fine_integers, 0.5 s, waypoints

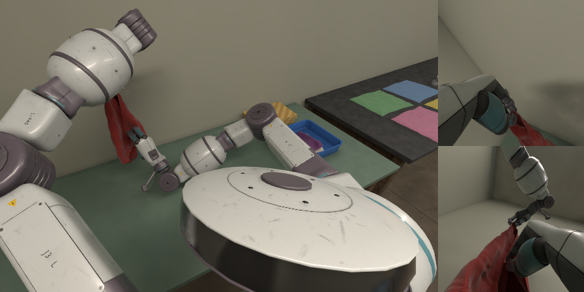R 873 79 268, 97 17 16, -16 -3 99, 0, tips 19 50 153, 26 63 155, 6 61 154. L 903 95 499, 30 28 -91, -67 -62 -42, 0, tips 22 -50 151, 31 -70 154, 6 -69 153. Base. Camera 83 150 773, 64 -40 -65, -57 -82 -5
87319,7937,26829,10119,12066,14186,0,1852,4992,15325,2626,6310,15473,579,6052,15364,90261,9479,49909,-25090,10959,-2354,0,2244,-4998,15120,3080,-6967,15417,648,-6924,15310,0,0,0

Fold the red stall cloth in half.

86373,5988,27209,10647,12900,14011,0,2477,7750,14228,2888,4343,14618,661,5312,15011,89544,9545,49306,-24621,11759,-2626,0,2394,-6902,14350,2942,-5481,14794,667,-6357,15035,-11,-8,-1
